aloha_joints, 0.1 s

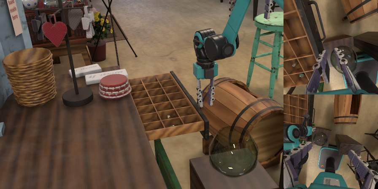R joints -28 41 109 0 90 28, 600 120 882, 0 0 -100, 0 -100 0, 116. L joints 11 66 151 0 90 -11, 607 289 582, 0 0 -100, -1 -100 0, 26. Torso joints 36. Camera -592 728 1285, 88 -14 -46, -20 -98 -9
[0.189, 1.157, 2.628, -0.001, 1.567, -0.197, 0.22, -0.484, 0.715, 1.910, -0.001, 1.569, 0.484, 1.00, 0.036]

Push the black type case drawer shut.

[0.204, 1.162, 2.623, 0.000, 1.569, -0.212, 0.00, -0.484, 0.716, 1.910, -0.002, 1.570, 0.484, 1.00, 0.036]
